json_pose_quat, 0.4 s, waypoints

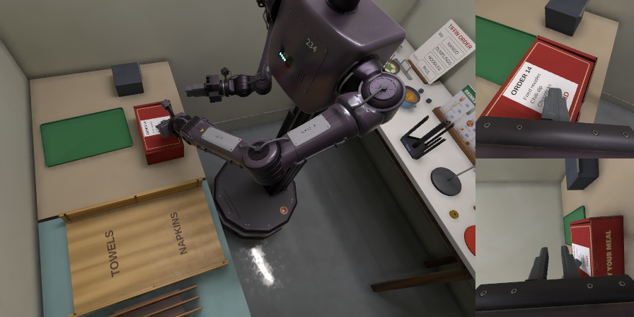R 315 -279 192, 89 -42 -20, -20 4 -98, 20. L 441 -235 112, 12 -69 -71, -98 -17 0, 0. Base. Camera 649 407 1077, -35 -35 -87, -85 50 15
{"right": {"position": [0.315, -0.279, 0.192], "rotation": [0.325, -0.431, 0.643, -0.543], "gripper": 0.020}, "left": {"position": [0.441, -0.235, 0.112], "rotation": [0.244, 0.708, -0.594, 0.293], "gripper": 0.000}, "base": [0.000, 0.000, 0.000]}

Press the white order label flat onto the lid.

{"right": {"position": [0.315, -0.278, 0.192], "rotation": [0.325, -0.429, 0.641, -0.547]}, "left": {"position": [0.425, -0.231, 0.098], "rotation": [0.246, 0.705, -0.597, 0.292]}}
